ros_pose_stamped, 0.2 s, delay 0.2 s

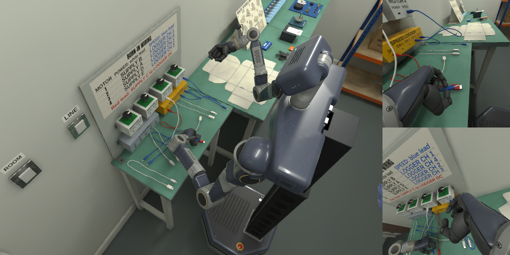R 489 -323 372, 11 87 -48, 93 -26 -26, 6, tips 17 32 106, 18 63 108, 6 43 74, -10 40 66, -21 39 60. L 414 -46 31, -37 -30 -88, -55 83 -5, 0, tips 18 -35 106, 20 -55 108, 6 -44 65, -10 -41 57, -21 -41 52. Base. Camera 72 643 1216, 28 -51 -81, -86 -51 2
right_pose: {position: {x: 0.4894, y: -0.3230, z: 0.3722}, orientation: {x: -0.722, y: -0.467, z: -0.329, w: 0.390}}
right_gripper: {position: 0.0063}
right_thumb: {thumb_x: 0.0170, thumb_y: 0.0317, thumb_z: 0.1060}
right_index: {index_x: 0.0178, index_y: 0.0626, index_z: 0.1077}
right_middle: {middle_x: 0.0065, middle_y: 0.0434, middle_z: 0.0737}
right_ring: {ring_x: -0.0098, ring_y: 0.0399, ring_z: 0.0661}
right_little: {little_x: -0.0215, little_y: 0.0387, little_z: 0.0600}
left_pose: {position: {x: 0.4138, y: -0.0464, z: 0.0312}, orientation: {x: 0.275, y: -0.929, z: 0.095, w: 0.228}}
left_gripper: {position: 0.0000}
left_thumb: {thumb_x: 0.0176, thumb_y: -0.0351, thumb_z: 0.1064}
left_index: {index_x: 0.0198, index_y: -0.0552, index_z: 0.1083}
left_middle: {middle_x: 0.0065, middle_y: -0.0436, middle_z: 0.0649}
left_ring: {ring_x: -0.0096, ring_y: -0.0407, ring_z: 0.0574}
left_little: {little_x: -0.0215, little_y: -0.0414, little_z: 0.0519}
base: {forward: 0.0000, left: 0.0000, turn_left: 0.000}

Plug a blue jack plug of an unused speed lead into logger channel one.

right_pose: {position: {x: 0.4888, y: -0.3230, z: 0.3723}, orientation: {x: -0.723, y: -0.467, z: -0.329, w: 0.389}}
right_gripper: {position: 0.0068}
right_thumb: {thumb_x: 0.0171, thumb_y: 0.0316, thumb_z: 0.1060}
right_index: {index_x: 0.0181, index_y: 0.0630, index_z: 0.1085}
right_middle: {middle_x: 0.0064, middle_y: 0.0437, middle_z: 0.0734}
right_ring: {ring_x: -0.0099, ring_y: 0.0398, ring_z: 0.0661}
right_little: {little_x: -0.0213, little_y: 0.0386, little_z: 0.0600}
left_pose: {position: {x: 0.3968, y: -0.0465, z: 0.0543}, orientation: {x: 0.275, y: -0.929, z: 0.094, w: 0.229}}
left_thumb: {thumb_x: 0.0184, thumb_y: -0.0452, thumb_z: 0.1014}
left_index: {index_x: 0.0204, index_y: -0.0452, index_z: 0.1023}
left_middle: {middle_x: 0.0065, middle_y: -0.0446, middle_z: 0.0629}
left_ring: {ring_x: -0.0106, ring_y: -0.0433, ring_z: 0.0555}
left_little: {little_x: -0.0211, little_y: -0.0417, little_z: 0.0512}
